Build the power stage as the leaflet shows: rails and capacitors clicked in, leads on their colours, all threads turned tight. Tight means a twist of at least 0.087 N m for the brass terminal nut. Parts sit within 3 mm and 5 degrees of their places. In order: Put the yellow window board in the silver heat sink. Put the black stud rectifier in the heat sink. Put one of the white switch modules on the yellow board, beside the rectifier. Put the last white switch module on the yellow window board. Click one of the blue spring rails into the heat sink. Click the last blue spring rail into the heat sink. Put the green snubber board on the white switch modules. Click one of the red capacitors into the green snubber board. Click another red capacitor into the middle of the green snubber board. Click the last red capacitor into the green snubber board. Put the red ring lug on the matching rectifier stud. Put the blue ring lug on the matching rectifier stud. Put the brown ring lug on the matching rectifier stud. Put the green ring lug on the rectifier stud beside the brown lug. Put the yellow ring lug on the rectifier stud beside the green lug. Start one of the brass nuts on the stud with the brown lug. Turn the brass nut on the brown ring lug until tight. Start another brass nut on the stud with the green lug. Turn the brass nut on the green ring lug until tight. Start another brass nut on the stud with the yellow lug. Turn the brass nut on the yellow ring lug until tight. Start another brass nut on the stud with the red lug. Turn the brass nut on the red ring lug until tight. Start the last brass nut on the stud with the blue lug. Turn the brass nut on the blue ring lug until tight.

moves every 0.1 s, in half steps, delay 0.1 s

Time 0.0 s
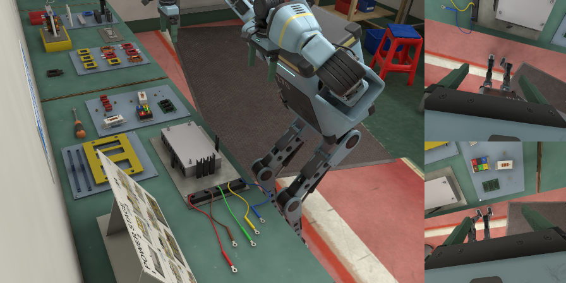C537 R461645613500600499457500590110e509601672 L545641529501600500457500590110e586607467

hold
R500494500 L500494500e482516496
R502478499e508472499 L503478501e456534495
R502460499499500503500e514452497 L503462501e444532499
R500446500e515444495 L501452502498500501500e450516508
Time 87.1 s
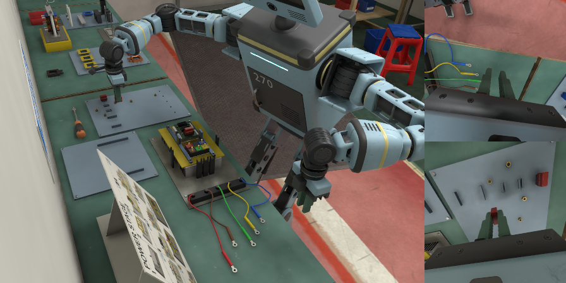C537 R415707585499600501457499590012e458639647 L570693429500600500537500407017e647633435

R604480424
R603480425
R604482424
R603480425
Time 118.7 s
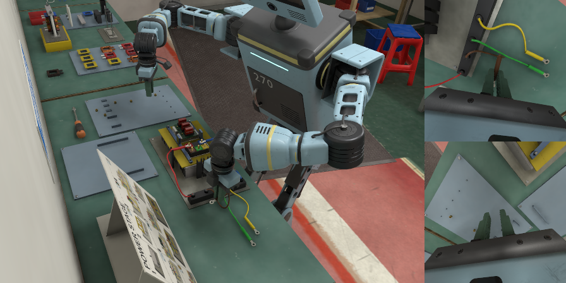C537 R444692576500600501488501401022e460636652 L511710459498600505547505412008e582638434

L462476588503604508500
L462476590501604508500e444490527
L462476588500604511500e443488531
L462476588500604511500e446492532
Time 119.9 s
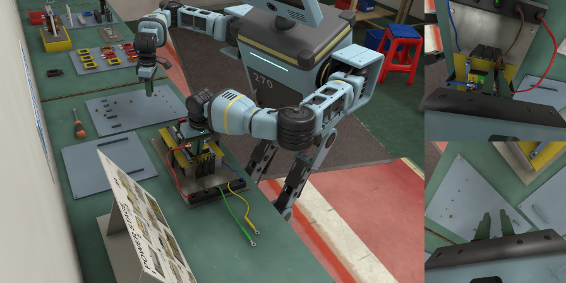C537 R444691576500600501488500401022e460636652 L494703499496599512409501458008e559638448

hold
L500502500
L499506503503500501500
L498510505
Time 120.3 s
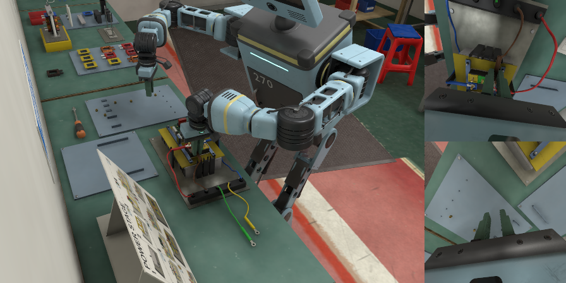C537 R444691576500600500488500401022e460636652 L494703499496599512409501458008e559638448

L496508508
L494504513
L495504508497502499500
L499504503493502498500
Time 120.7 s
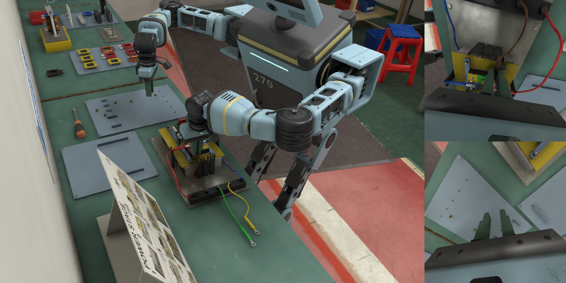C537 R444691576500600500488500401022e460636652 L493705501496599512409501459008e557639449

L502508499490500495500
L500510500487500494500
L500512500488500496500
L500510500492500496500
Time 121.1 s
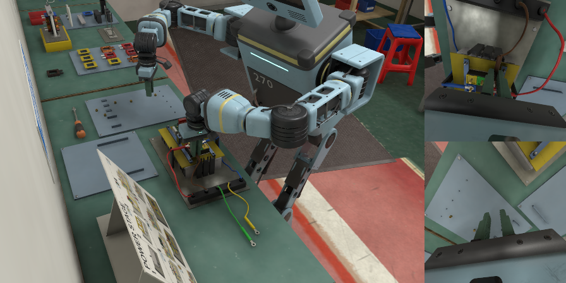C537 R444691576500600501488500401022e460636652 L493706501499600505409501459008e554638452

L500506500
hold
hold
L500502500500500500510
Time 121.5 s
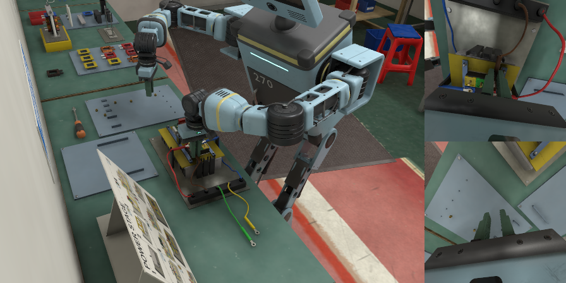C537 R444691576500600500488500401022e460636652 L493707501500600503409501459008e553638453

L500502500500500500507
hold
hold
L500488500
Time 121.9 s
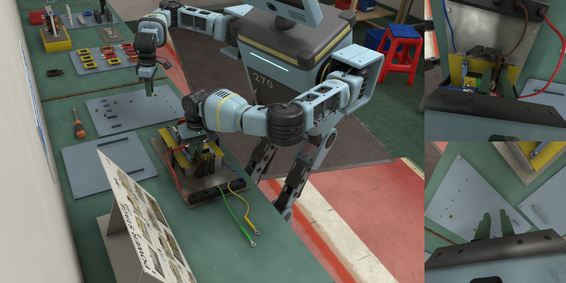C537 R444692576500600500488500401022e460636652 L493708501500600502409501459018e553639453

L502468499500498500500
L507450491500486500500
L515444476499468498500
L525458457499444498500
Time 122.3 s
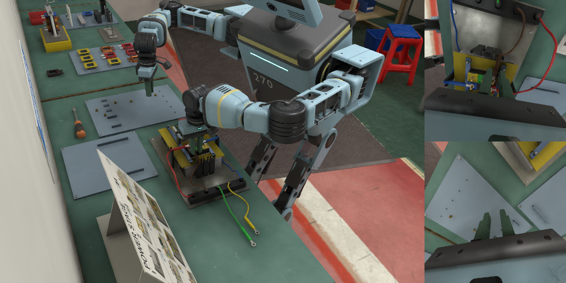C537 R444691576500600500488500401022e460636652 L495698498500600502414501449015e556634451

L535482438500420500500
L544500427499404498500e560490455
L547506419501394497500e567492455
L547508419502392499500e568494458
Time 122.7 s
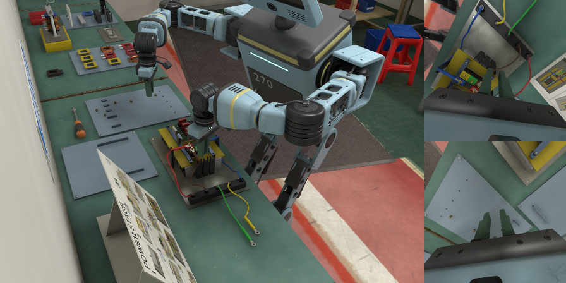C537 R444691576500600500488500401022e460635652 L502696485500600502458501409015e568631441

L550510420499392498500e569500462
L549506418499390498500e571500466
L549508418499392498500
L549508418499394498500
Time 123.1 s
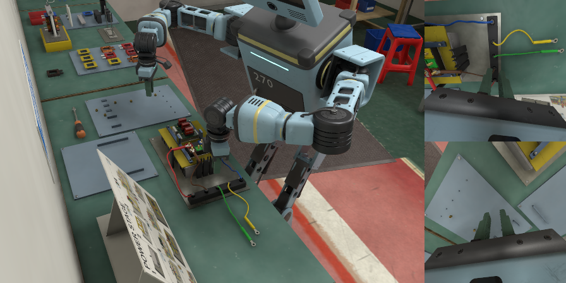C537 R444692576500600500488500401022e460635652 L513698467500600502538502407015e584631433

L547506419500392500500
L548508421500392500500e564502483
L549508418499390498500e565496487
L548512421500394500500
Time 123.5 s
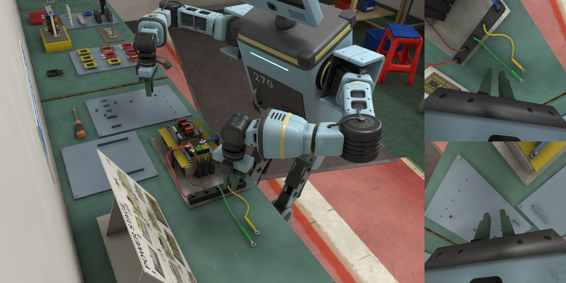C537 R444692576500600500488500401022e460635652 L523700449500600501594501465015e599632429

L545520424500400500500
L540544434499414498500
L527570452497438499500
L517578470498462501500
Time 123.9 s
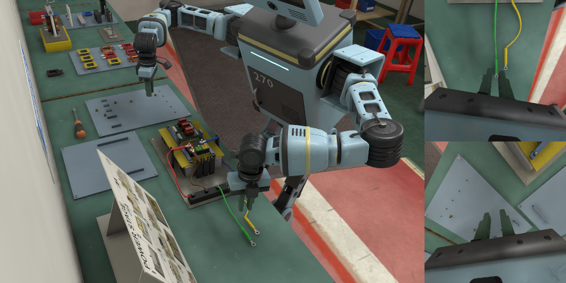C537 R444692576500600500488500401022e460635652 L532707434500600501594500533015e608636428

L507562489500484500500
L501538497500496500500e494510500
L498516501
hold
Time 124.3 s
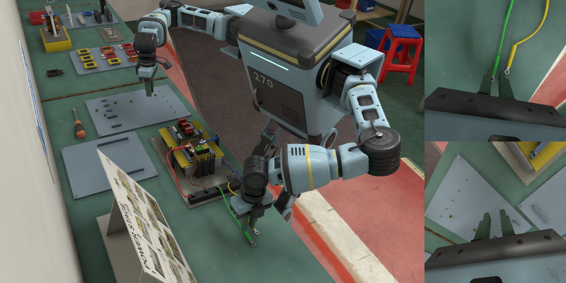C537 R444692576500600500488500401022e460635652 L534719431500600500589500545015e607640428

hold
hold
L504516494
L509532488
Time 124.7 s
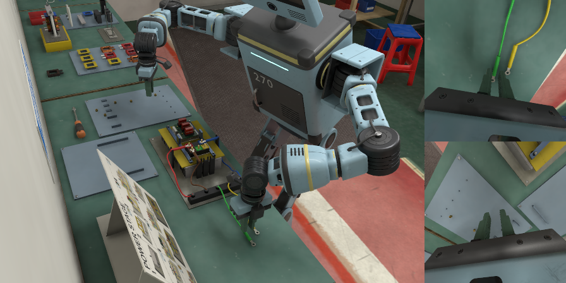C537 R444691576500600500488500401022e460635652 L534720431500600500590500544015e607640428

L509540490500498500500
L504536494
L501522497
hold
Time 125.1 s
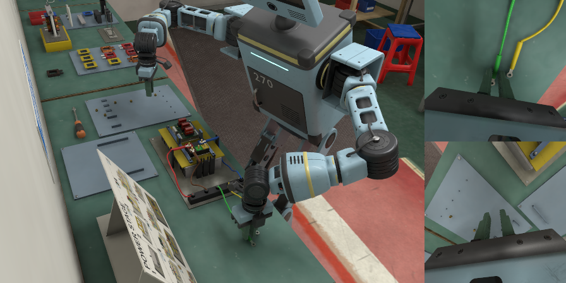C537 R444692576500600500488500401022e460635652 L535727430500600500589500545015e607644428

L500500500
hold
L500500500500500500485
hold
hold
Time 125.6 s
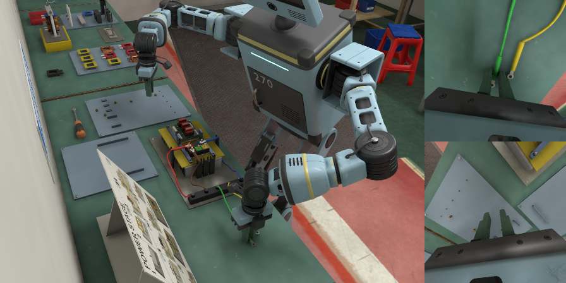C537 R444691576500600500488500401022e460635652 L535727429500600500589500545009e607644428

hold
L500496500
L500478500
L499454503500502500500
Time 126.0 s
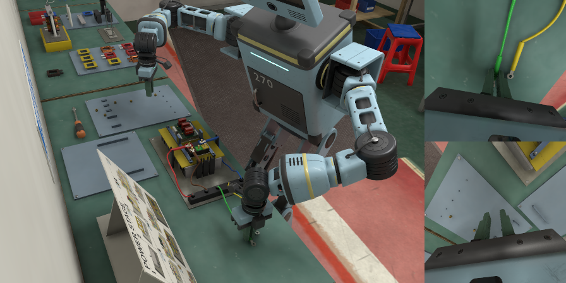C537 R444692576500600500488500401022e460635652 L535724429500600500589500545008e607643428

L495420508500510500500
L490398519500524500500e506452498
L480398539502548499500
L470412560503574501500
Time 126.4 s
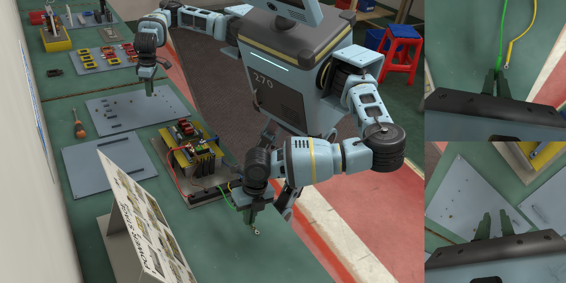C537 R444691576500600500488500401022e460636652 L532703436499600501598500519008e608634428

L463446573503592501500
L459474581503602503500
L458492585503608503500e450492508
L458500585502608506500
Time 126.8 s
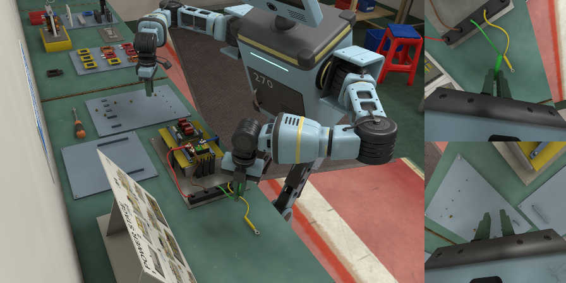C537 R444691576500600501488500401022e460635652 L525698451499600503588503453008e599631429

L456502584502608506500
L458504583502606506500
L456500584503608508500
L456500584502608510500e437502521
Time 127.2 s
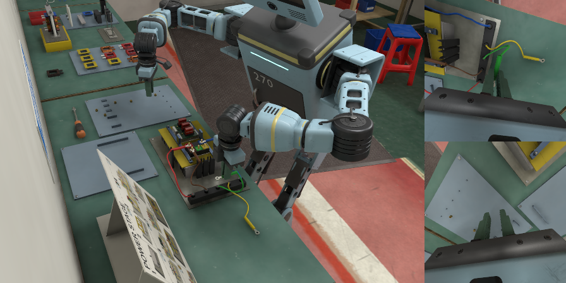C537 R444692576500600501488501401022e460635652 L515698470498600507526507404008e585633433

L458502585502610510500e435500526
L458500583500608511500
L456498584500608511500
L461504580500602511500
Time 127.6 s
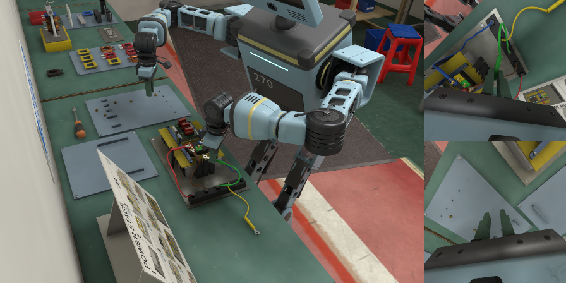C537 R444691576500600500488500401022e460635652 L506698488497599510446506416008e571634439

L464502570500590511500
L471504555500572511500
L483516536500546506500
L493526515501520502500
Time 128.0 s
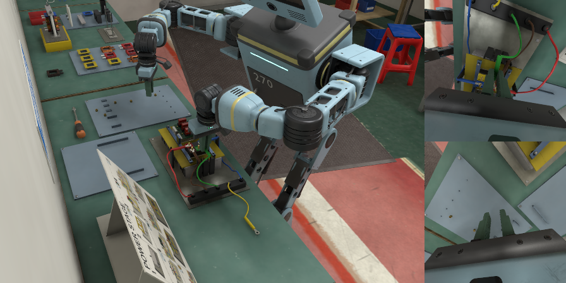C537 R444692576500600500488500401022e460636652 L500700501496599512410501456008e562637445

L497520503
L500506500501502502500
hold
hold
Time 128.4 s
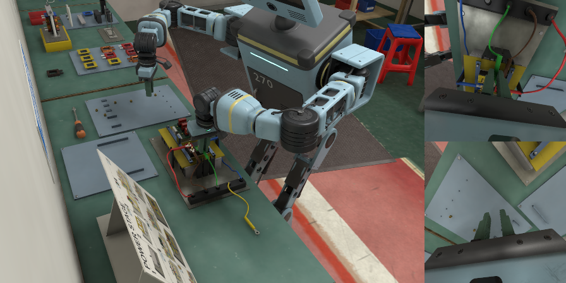C537 R444691576500600500488500401022e460636652 L500702501495599512409501459008e561638446

hold
hold
hold
hold
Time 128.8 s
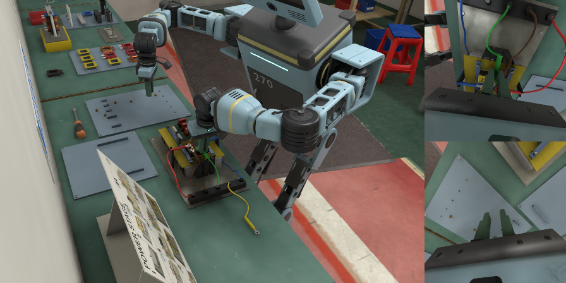C537 R444692576500600500488500401022e460636652 L500702501495599512409501459008e561638446

hold
hold
hold
hold
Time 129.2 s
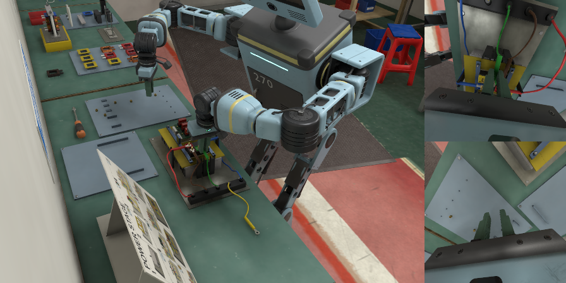C537 R444692576500600500488500401022e460636652 L500702501495599512409501459008e561638446

hold
hold
hold
L500502500
L499508503
